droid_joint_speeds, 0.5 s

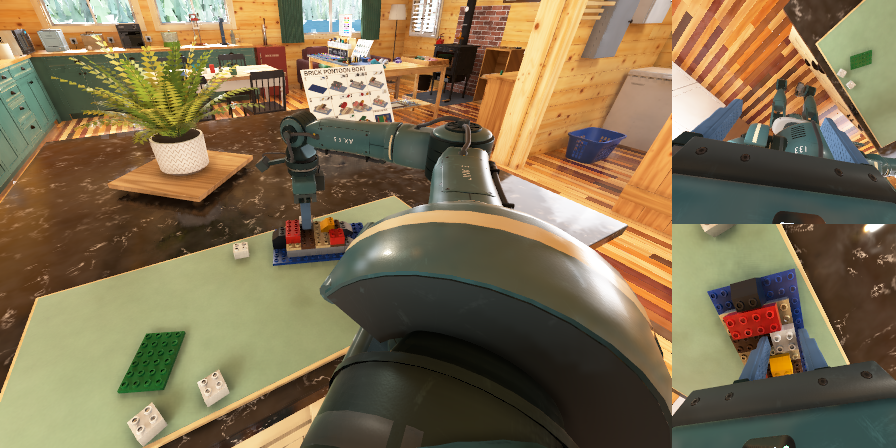R joints 86 86 -89 82 -90 88 -38, 391 -574 65, 0 0 -100, 56 -83 0, 41. L joints 163 29 -115 82 -31 115 -128, 312 164 487, 0 0 -100, 0 -100 0, 110. Torso joints 433. Base. Head -64 35. Camera 68 -79 458, 36 -73 -57, -90 -44 0

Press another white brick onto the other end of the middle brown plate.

[0.03, 0.03, 0.09, 0.38, 0.00, 0.12, 0.19, 0.60, 0.00, 0.00, 0.00, 0.00, 0.00, 0.00, 0.00, 0.00, 0.000, 0.000, 0.000, 0.000, 0.00, 0.00]
